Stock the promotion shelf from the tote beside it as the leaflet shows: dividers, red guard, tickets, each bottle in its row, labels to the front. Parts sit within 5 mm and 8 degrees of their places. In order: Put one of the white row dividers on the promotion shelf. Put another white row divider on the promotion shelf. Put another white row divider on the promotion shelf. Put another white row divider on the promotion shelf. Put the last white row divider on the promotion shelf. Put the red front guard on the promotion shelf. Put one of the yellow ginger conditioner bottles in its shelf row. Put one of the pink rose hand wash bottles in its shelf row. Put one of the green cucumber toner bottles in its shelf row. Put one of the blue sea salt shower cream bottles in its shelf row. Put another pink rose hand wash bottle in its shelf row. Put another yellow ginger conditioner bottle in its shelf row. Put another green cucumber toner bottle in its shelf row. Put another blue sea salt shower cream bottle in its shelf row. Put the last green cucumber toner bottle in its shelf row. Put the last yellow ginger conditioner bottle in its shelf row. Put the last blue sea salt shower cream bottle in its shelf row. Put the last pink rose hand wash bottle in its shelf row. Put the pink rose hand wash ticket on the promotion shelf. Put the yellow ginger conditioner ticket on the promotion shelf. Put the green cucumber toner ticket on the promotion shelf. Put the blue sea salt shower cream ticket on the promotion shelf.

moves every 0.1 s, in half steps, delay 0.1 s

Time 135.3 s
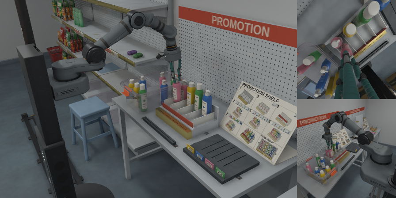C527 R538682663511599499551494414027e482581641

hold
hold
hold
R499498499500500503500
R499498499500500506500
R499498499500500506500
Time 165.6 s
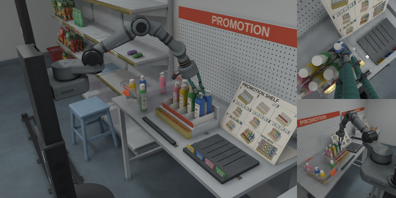C527 R567683615541591502552479417030e490582609

hold
hold
R500498500500500500500
hold
hold
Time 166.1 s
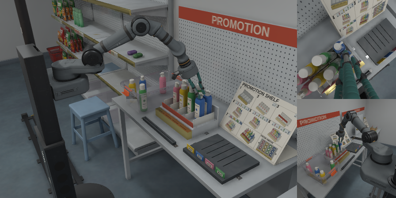C527 R567683615541591502552478417030e489581610

hold
R500500500500500500515
hold
hold
hold
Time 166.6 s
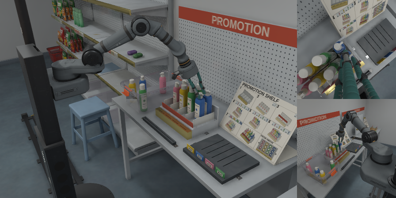C527 R567683615541591502552478417045e490581610

R500500500
R500486500
R499466499
R494438500501500501500
R489418506500498503504
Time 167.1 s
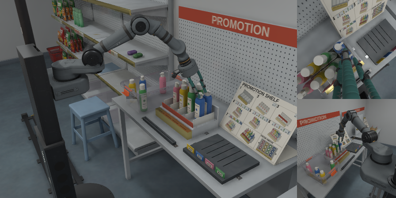C527 R567678615541591502552478417045e487577609

R464434529499496504500
R431470553497492509505
R413500569495486514500
R408514572493482518500
R406520570493480521500
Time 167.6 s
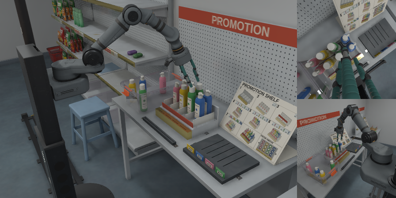C527 R552668626534594503559481422051e478566616

R403522568493480521503
R405520569496480521500
R406518568496480521500
R406518570497478520500
R407520569499478521500
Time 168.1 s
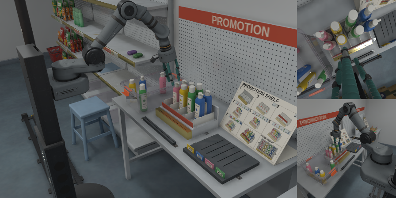C527 R527673645516599503576489436054e471563628

R406518568499478521500
R406518568499478521500
R409518568500480520500
R407518569502482518500
R412516565502484516500
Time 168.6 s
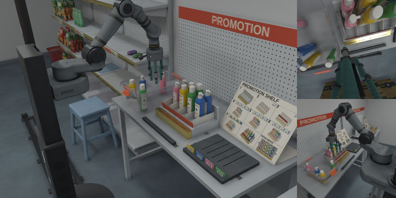C527 R502678664497600503588504452054e467563640

R421514557502488510500
R437512545501494507500
R458508532
R479504516
hold
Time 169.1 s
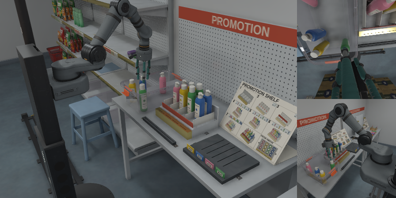C527 R485681676491600503591510459054e462564648

hold
hold
hold
R497514500
R493528499500500500497
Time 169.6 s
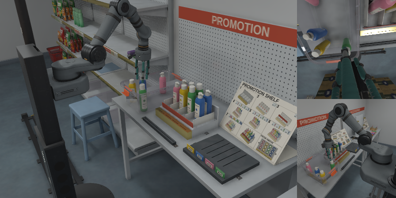C527 R484682676490599504591510459054e463564648

R494536497
R499538499
R499536499
R500528500
R500514500
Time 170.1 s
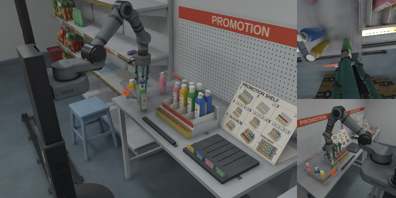C527 R483691676490599504591510459051e466569652

hold
hold
hold
R500502500500500500460
R500502500500500500460
